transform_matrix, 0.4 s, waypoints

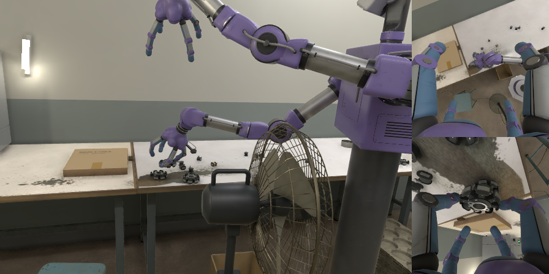R 856 -271 869, 55 -16 -82, 73 57 38, 103, tips 0 -73 179, 59 11 179, 0 50 178, -50 0 178. L 747 -61 1401, 11 -57 -81, -69 -63 35, 195, tips 0 110 179, 110 0 179, 0 -110 179, -110 0 179. Camera 418 1075 1342, 16 -96 -25, -98 -18 5
right matrix: -0.407 0.733 0.545 0.856 0.810 0.565 -0.156 -0.271 -0.422 0.378 -0.824 0.869; gripper: 0.103; thumb: 0.000 -0.073 0.179; index: 0.059 0.011 0.179; middle: 0.000 0.050 0.178; ring: -0.050 0.000 0.178
left matrix: 0.715 -0.690 0.112 0.747 -0.520 -0.632 -0.574 -0.061 0.467 0.352 -0.811 1.401; gripper: 0.195; thumb: 0.000 0.110 0.179; index: 0.110 0.000 0.179; middle: 0.000 -0.110 0.179; ring: -0.110 0.000 0.179

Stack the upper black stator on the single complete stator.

right matrix: -0.413 0.736 0.536 0.768 0.790 0.583 -0.192 -0.271 -0.453 0.344 -0.822 0.866; gripper: 0.093; thumb: 0.000 -0.068 0.179; index: 0.057 0.001 0.179; middle: 0.000 0.056 0.179; ring: -0.056 0.000 0.179
left matrix: 0.809 -0.588 -0.019 0.714 -0.447 -0.594 -0.668 -0.140 0.382 0.549 -0.744 1.365
